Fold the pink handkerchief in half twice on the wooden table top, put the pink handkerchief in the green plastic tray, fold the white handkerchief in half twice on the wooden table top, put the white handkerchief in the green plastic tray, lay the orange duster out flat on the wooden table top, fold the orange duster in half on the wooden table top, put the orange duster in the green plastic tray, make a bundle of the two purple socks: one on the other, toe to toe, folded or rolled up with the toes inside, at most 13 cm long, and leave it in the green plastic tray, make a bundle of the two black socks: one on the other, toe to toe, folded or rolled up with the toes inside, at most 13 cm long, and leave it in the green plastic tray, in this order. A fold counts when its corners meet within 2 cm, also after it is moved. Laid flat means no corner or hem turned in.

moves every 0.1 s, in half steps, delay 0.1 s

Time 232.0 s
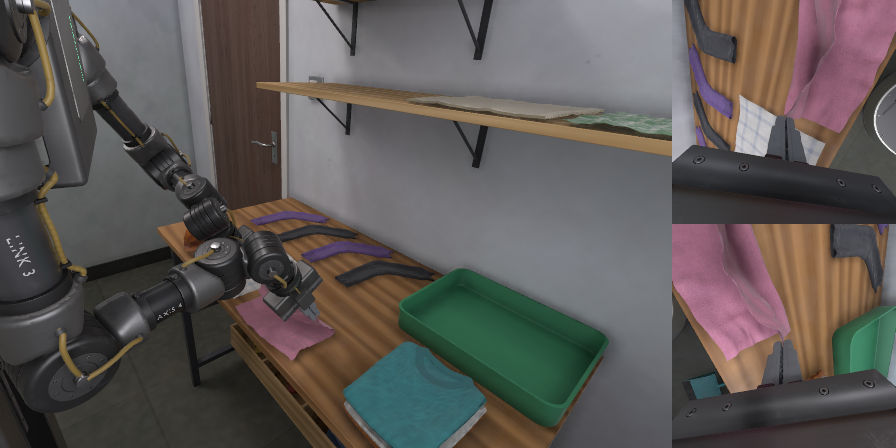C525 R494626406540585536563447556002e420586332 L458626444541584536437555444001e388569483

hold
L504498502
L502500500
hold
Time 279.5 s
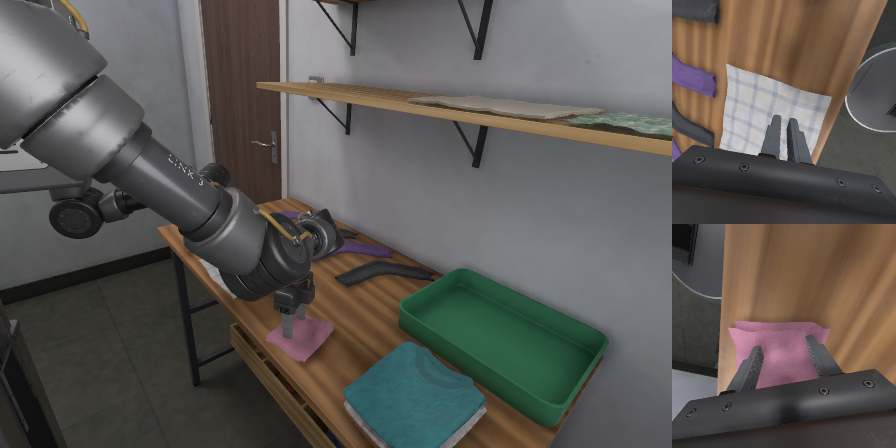C525 R482645417501600500532500595060e478563357 L444620460528595516429531437010e356586440

R487502483500474500500
R487500485500476502500
R487500485500478502500
R489500485500478500500
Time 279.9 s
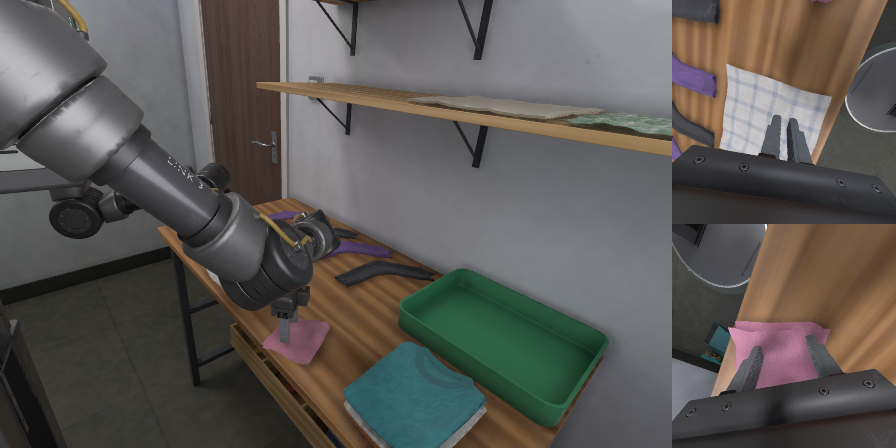C525 R479645414500600500514500599060e479564353 L444620460528595516429531437010e356586440

R489502485500480500500
R489500487500482500500
R489500487500482500500
R491500487500482500500
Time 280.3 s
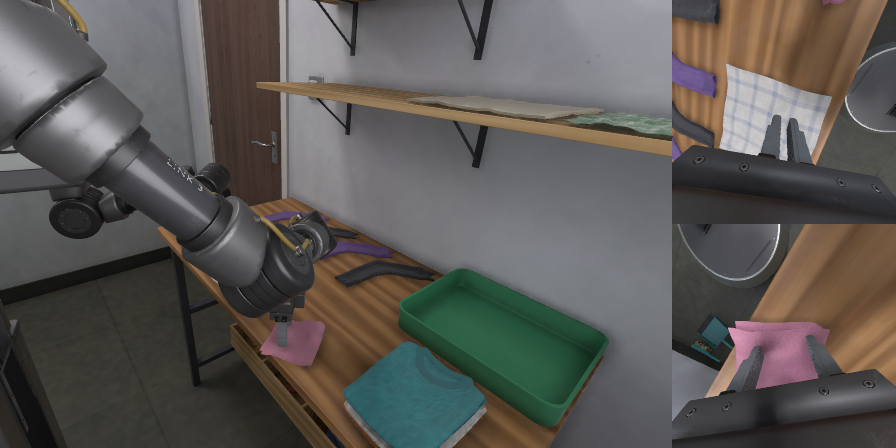C525 R477645411500600500501500600060e480564350 L444620460528595516429531437010e356586440

R493502488498484500500
R493500490500486500500
R494500494500490500500
hold
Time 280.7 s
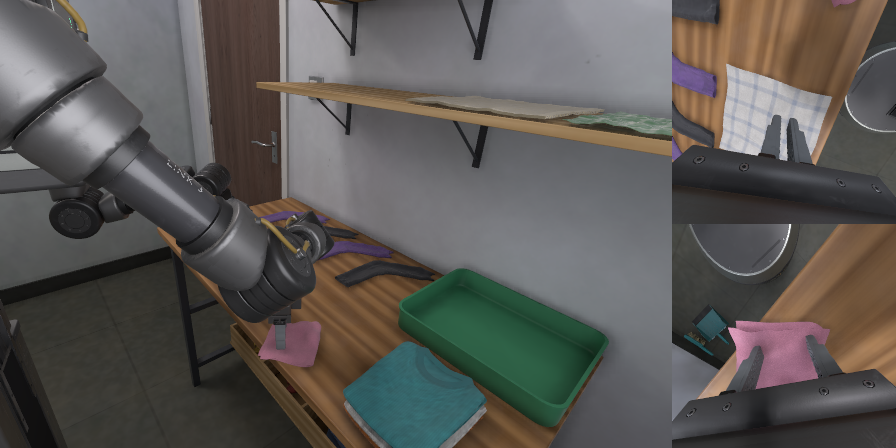C525 R476645409500600500489500599060e481564349 L444620460528595516429531437010e356586440

hold
hold
R500486500e514488505
R500472500e524480508
R502468500502502500500e524478504
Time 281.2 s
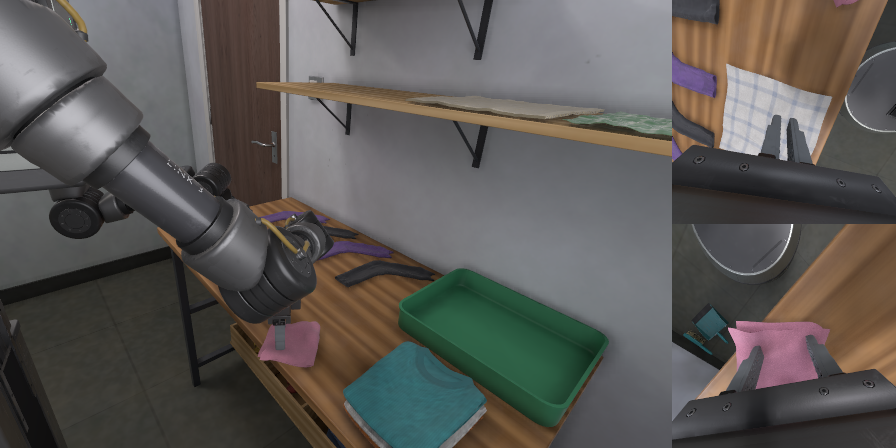C525 R475645408500600500489500599060e481564348 L444620460528595516429531437010e356586440

R500474500504506500500e520484495
R498480498506510500500e519488485
R496484496510514499497e522492473
R497484492514518499500e525492461
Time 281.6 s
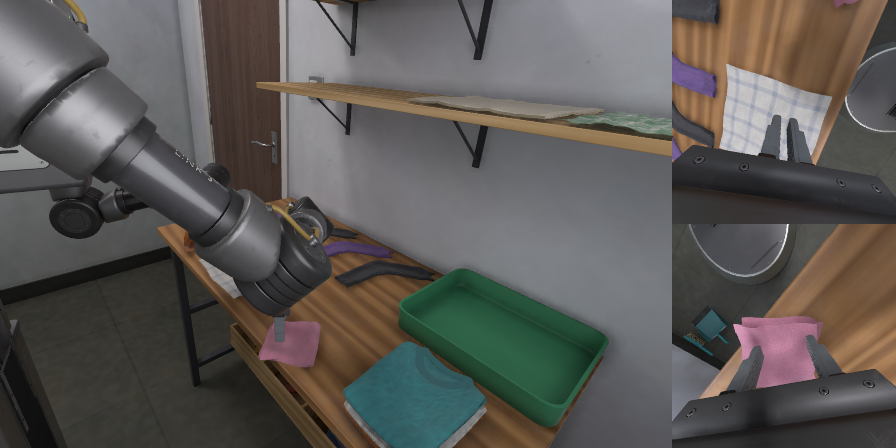C525 R475639408501600503492497600060e486560348 L444620460527595516429531437010e356586440

R495484488516520499500e523492451
R493486484518522499500e514500443
R489488481520524499497
R487490479522526499500
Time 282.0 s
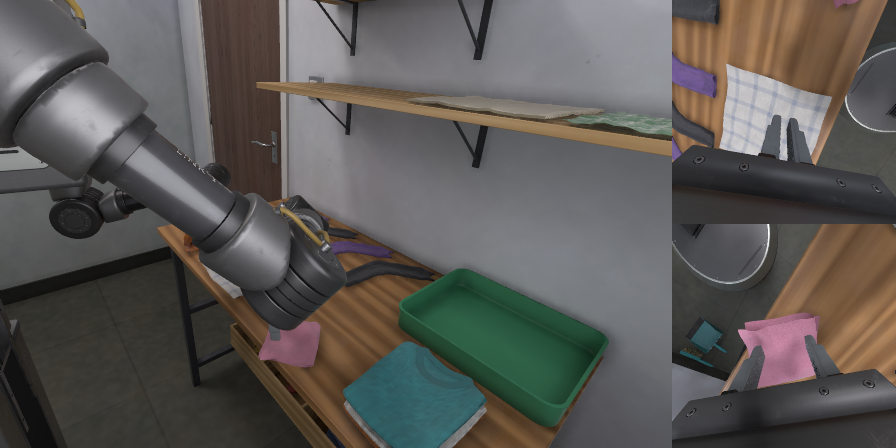C525 R474636406503599513506487599057e490559339 L444620460527595516429531437010e356586440

R487492477522528497497
R486496475522528495500
R485498477524528494500
R487500479525528490500
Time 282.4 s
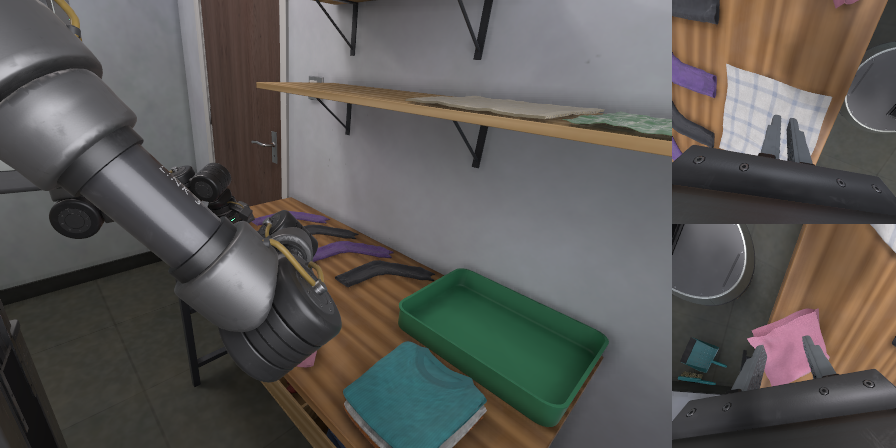C525 R471634401509595529526470592051e486564318 L444620460528595516429531437010e356586440

R487502479523526487496
R487502481521524487500
R487502483521522489500
R489502483519522491500
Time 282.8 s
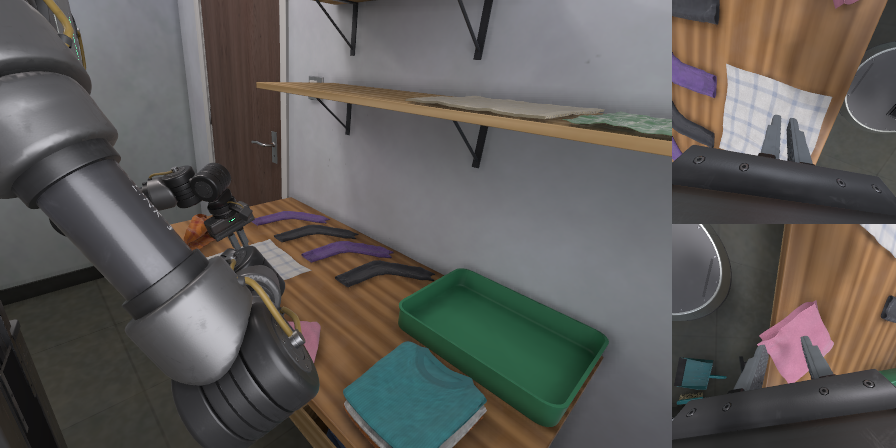C525 R469635398521590539538456581047e483565307 L444620460528595516429531437010e356586440

R491504483519520489500
R491506485517520489500
R493506484519522487496e471528520
R491508485519524487500
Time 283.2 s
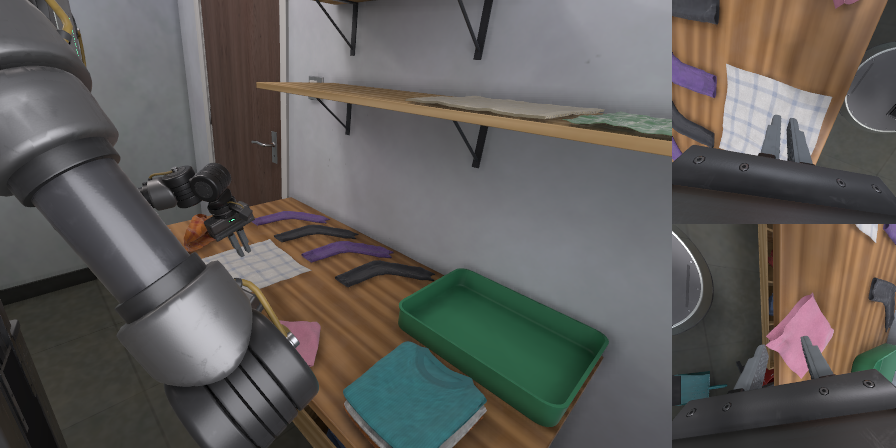C525 R466635394534582546546443568047e481567306 L444620460527595516429531437010e356586440

R489510485519522487500
R489510487519520485500
R491514489517516483500e426540497
R491520491515514485500e421538489
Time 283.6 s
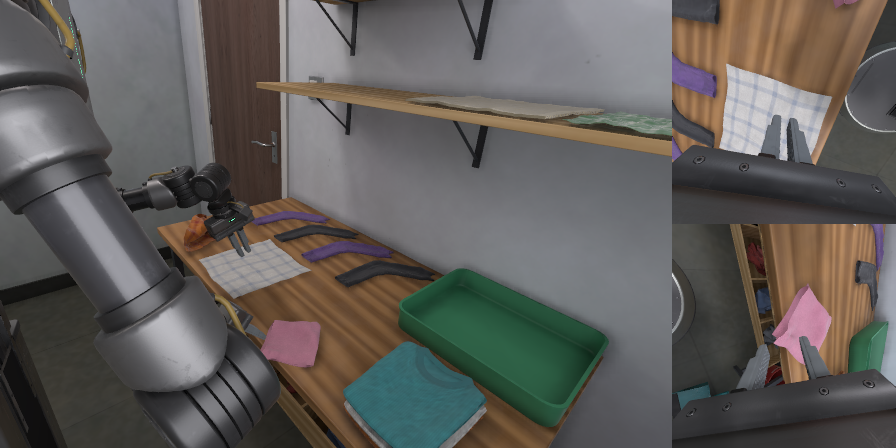C525 R464637391546574550550432554043e473573308 L444620460528595516429531437010e356586440

R493522492513512485500e427532485
R494522496513510487500e438524494
R500522500509508491500e452516497
R507524508e468510496
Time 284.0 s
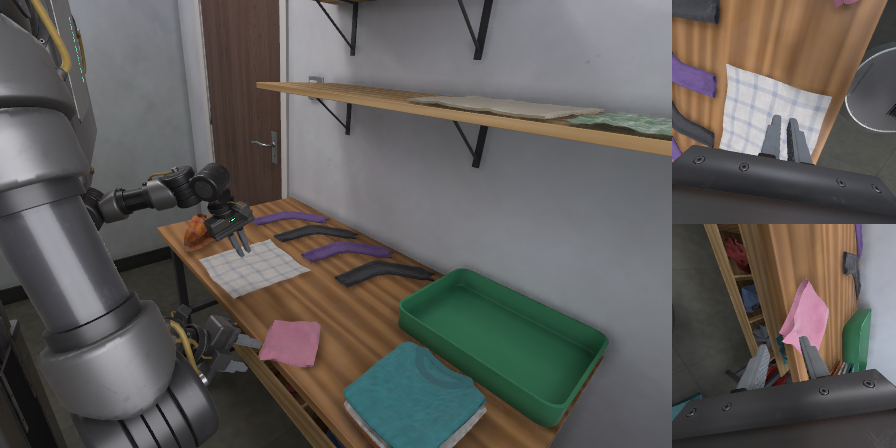C525 R463641389557564552547423543043e458579306 L444620460528595516429531437010e356586440

R511520509e480506495
hold
hold
R500500500
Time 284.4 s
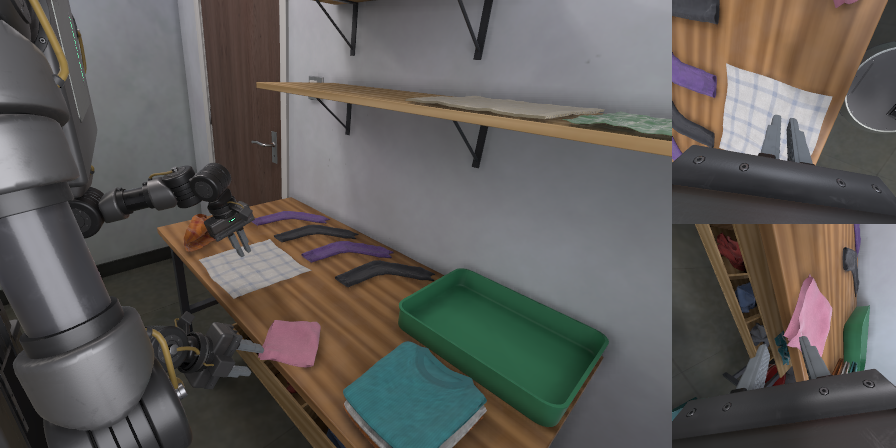C525 R464645390559562552546421541043e454580305 L444620460527595516429531437010e356586440

hold
hold
R504500504
R509500509
R515498513
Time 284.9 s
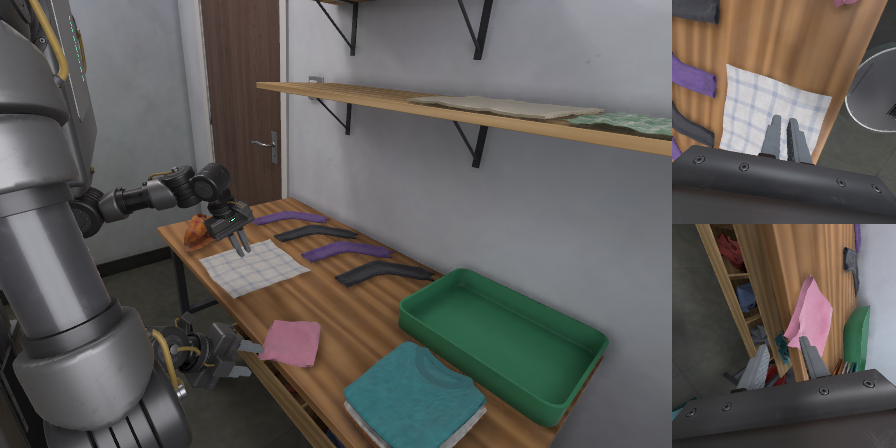C525 R464645391559562552546421541043e454580305 L444620460528595516429531437010e356586440

R519498517
R521498519
R519500519
R515500515
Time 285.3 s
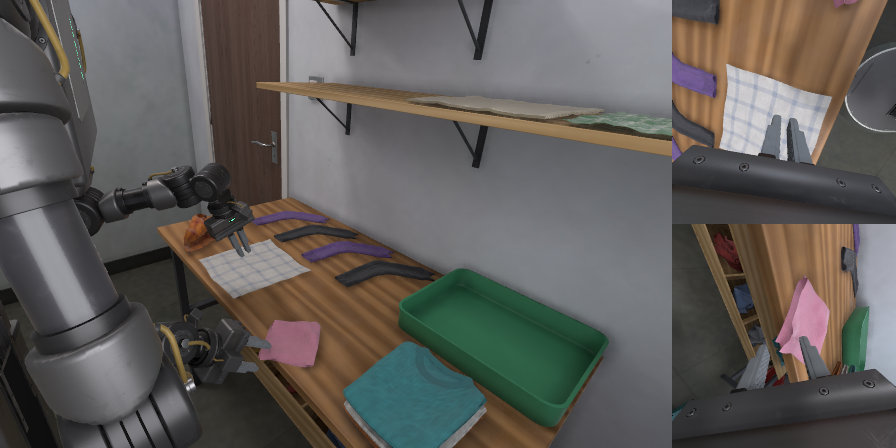C525 R468645394559562552546421541043e456580307 L444620460528595516429531437010e356586440

R511500513
hold
hold
R500500500
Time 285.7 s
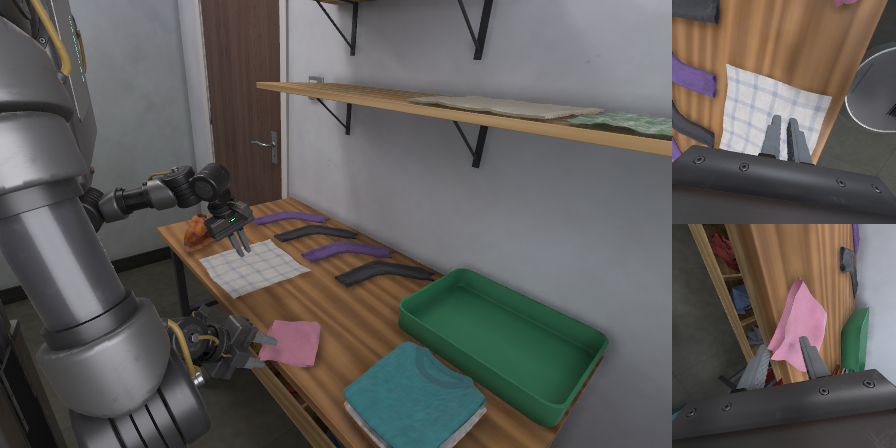C525 R470645396559562552546421541043e457580309 L444620460528595516429531437010e356586440

hold
hold
R500500500500500500460
R500500500500500500460
R500500500500500500460
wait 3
R500500500500500500472
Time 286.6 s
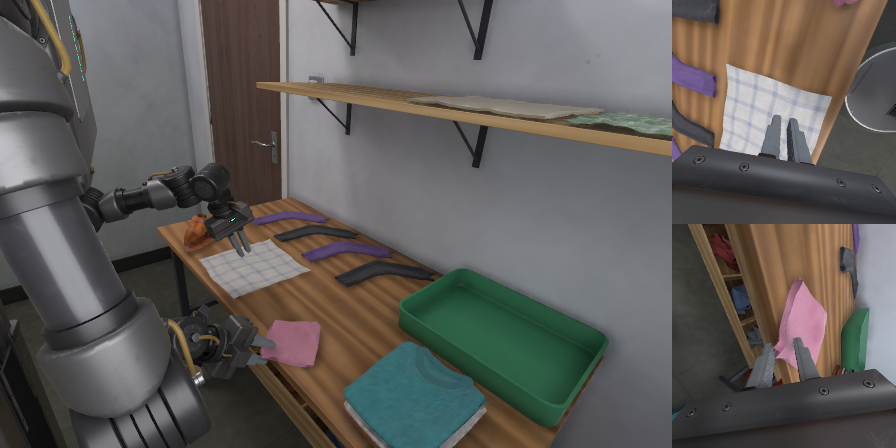C525 R471645396559562552546421541020e457580309 L444620460528595516429531437010e356586440

hold
hold
hold
R498504498
hold
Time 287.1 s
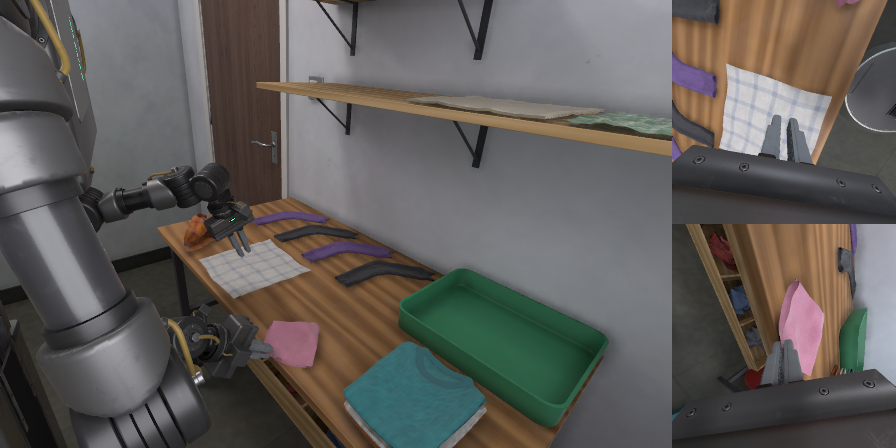C525 R471644397559561553546421540003e457580309 L444620460528595516429531437010e356586440

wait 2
R498492498
R500480500
R502470502
R506466502e514494501
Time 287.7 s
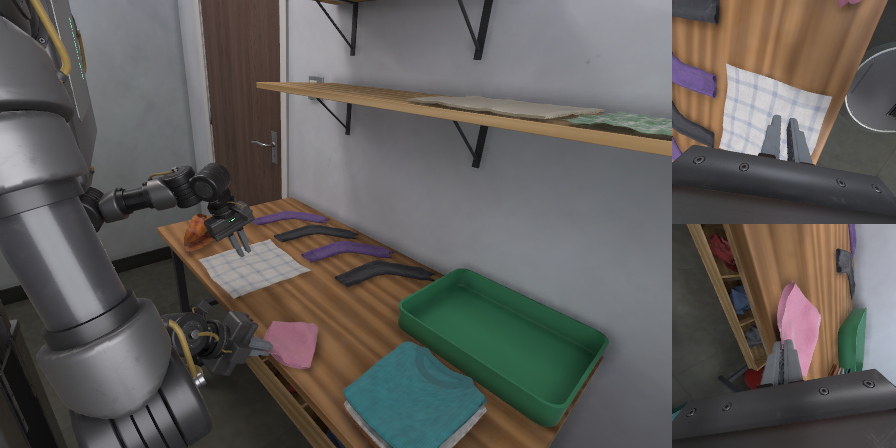C525 R471642397559562552546421541003e458580308 L444620460528595516429531437010e356586440

R506464504e512496503
R508460506500502498500e508498503
R511454509502504498500e494502500
R513450509502504498500e484504495
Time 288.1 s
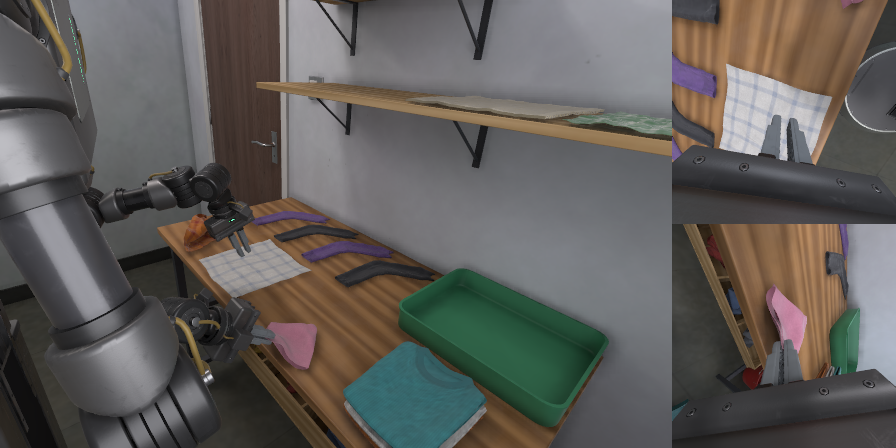C525 R472634398559561552546421541003e460579308 L444620460527595516429531437010e356586440

R517448509502506498500e472508492
R523444512500506498500e464512494
R529442514500506498500e460514497
R533440514502508498500e456514503
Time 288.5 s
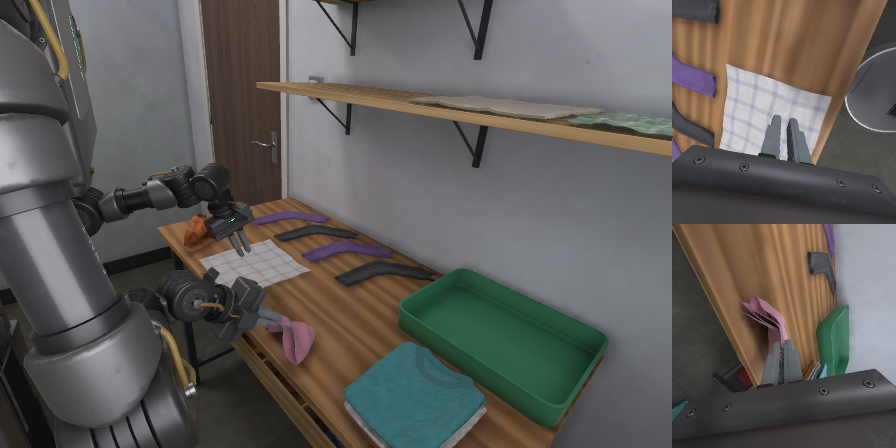C525 R476623400562561550547421539003e456580307 L444620460528595516429531437010e356586440

R537438512502510498500e451516513
R541438511500512498500e448516525
R548440507500512500500e448516535
R552442505500512500500e449516541
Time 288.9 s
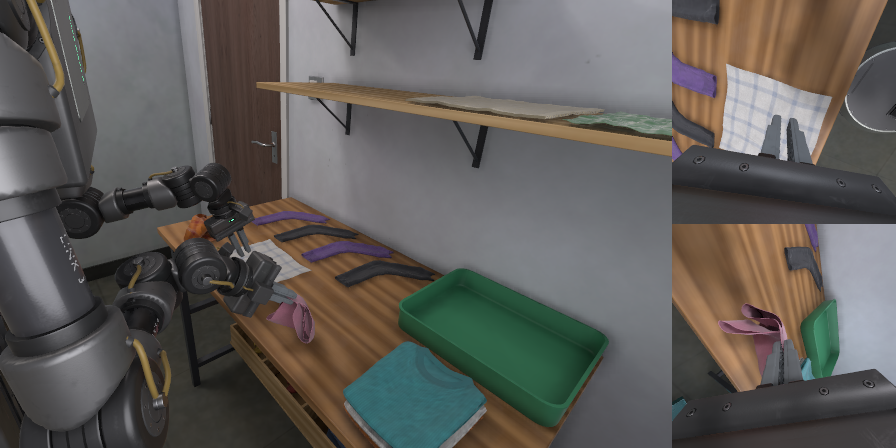C525 R484611402565560546549420535003e446583309 L444620460527595516429531437010e356586440

R554446503500512498500e449514547
R554450501500514498500e450510555
R550454497500514500500e458506559
R546458495500512500500e464504562
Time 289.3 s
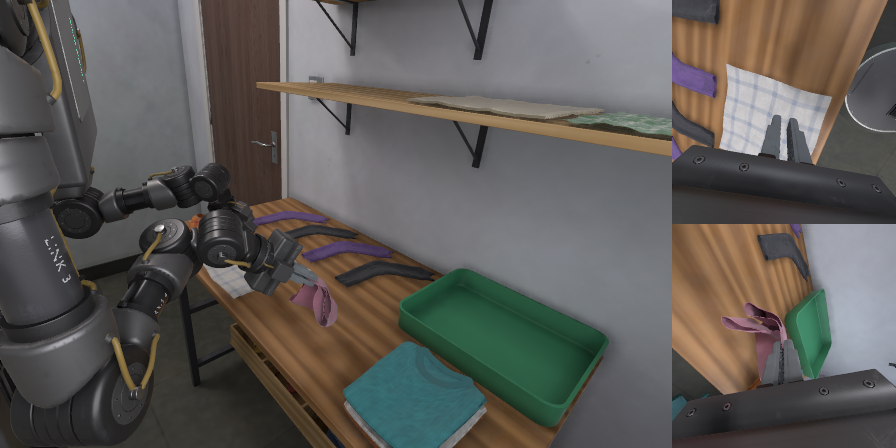C525 R495600403569560540552420531003e437586318 L444620460527595516429531437010e356586440

R544464495500512500500e470502560
R542468495500512500500e472498562
R541470493500510500500e474496560
R535476490500510500500e476494557
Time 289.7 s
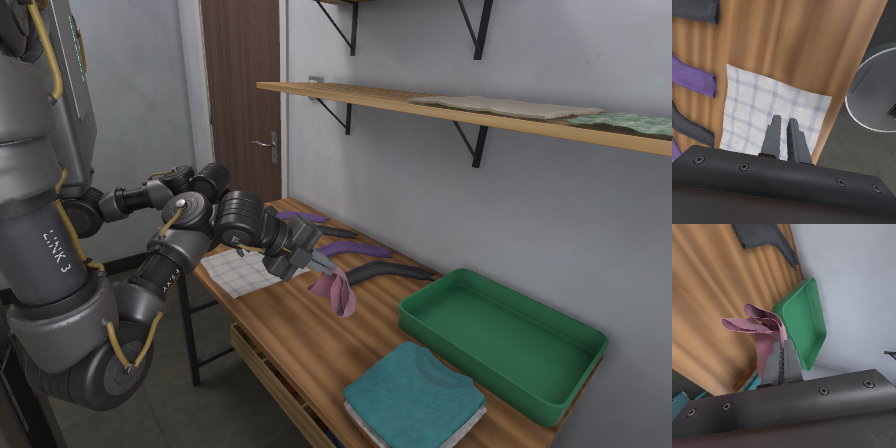C525 R504593401571561535555421527003e430586331 L444620460528595516429531437010e356586440

R533478490500508500500e478494555
R531480492500508500500e483490551
R529484492500506500500e502490536
R525486492500506500500e519494523
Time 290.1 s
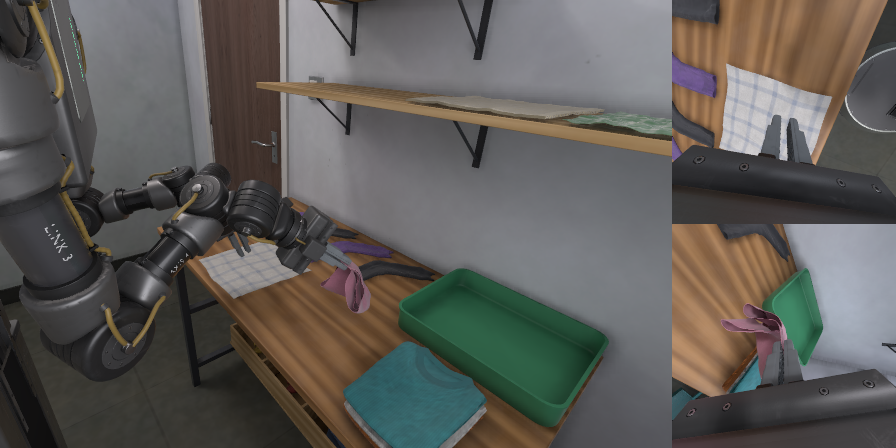C525 R510589400573561531556421524003e426585342 L444620460528595516429531437010e356586440

R516490493500504500500e521498511
Re512498507
R500500500
hold
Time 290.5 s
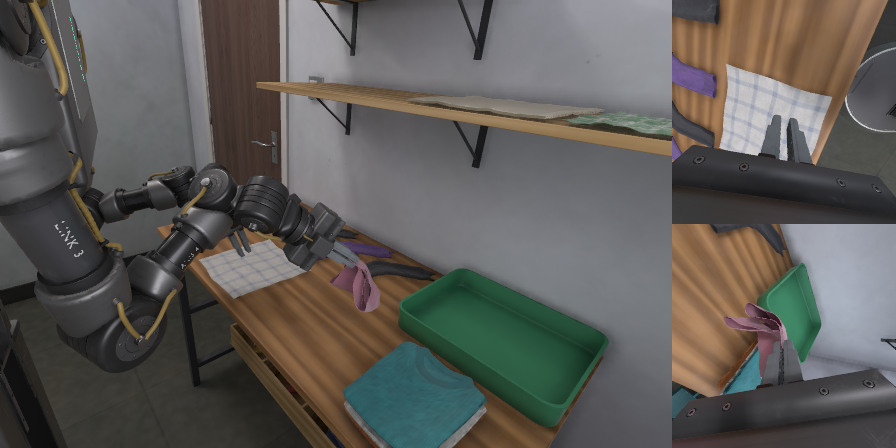C525 R513587399573561529557421522003e429584345 L444620460527595516429531437010e356586439

hold
hold
hold
hold
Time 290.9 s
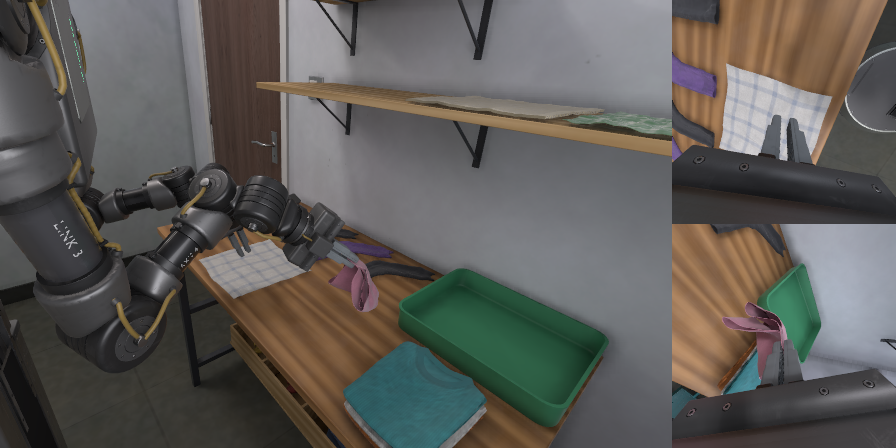C525 R513587399573561529557421522003e429584344 L444620460528595516429531437010e356586439

hold
hold
hold
hold
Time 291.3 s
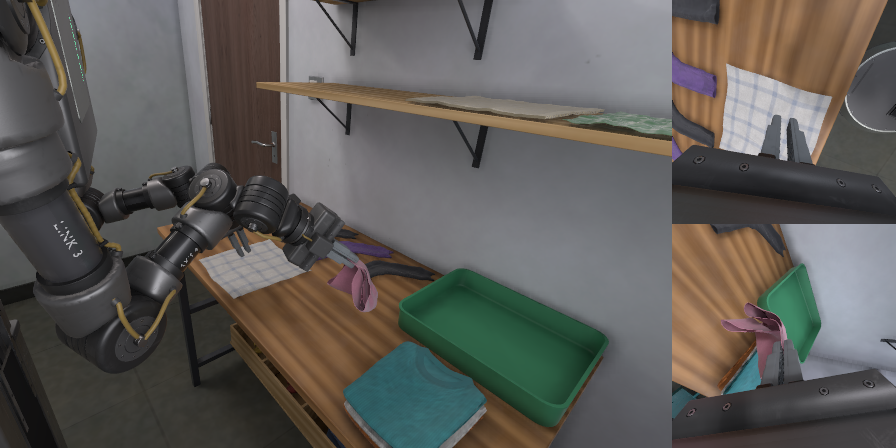C525 R513587399574561529557421522003e429584344 L444620460528595516429531437010e356586439

hold
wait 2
Re508498499
Re523500489
hold
